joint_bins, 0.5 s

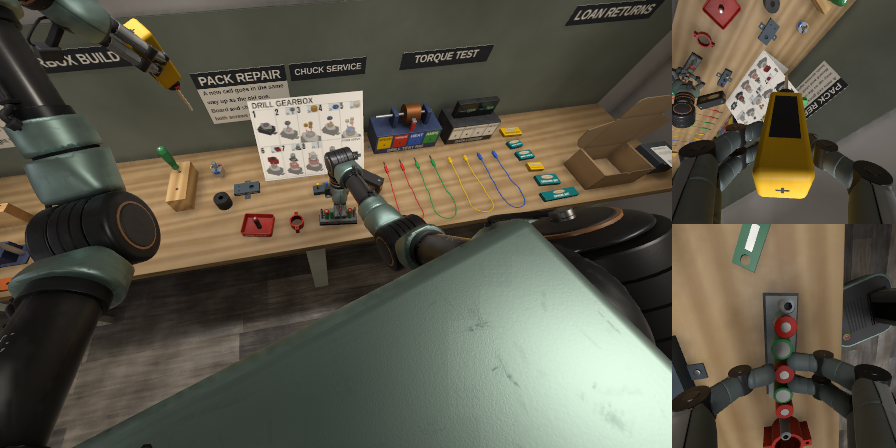R joints 27 3 57 5 -89 -162, 540 -253 59, -8 5 -100, -94 34 9, 9, tips 0 -16 130, 12 11 130, -12 10 131. L joints 68 -12 74 16 -108 -143, 702 55 585, 47 -41 -78, 86 39 32, 36, tips 0 27 145, 12 -26 146, -12 -26 146. Torso joints 935. Base. Camera 115 -30 819, 44 -22 -87, -45 -89 0

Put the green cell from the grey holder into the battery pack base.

128 128 128 128 128 128 51 128 118 128 128 139 128 128 141 129 128 128 128 128 128 128 42 128 128 128 128 128 128 128 128 128 128 128 128 128
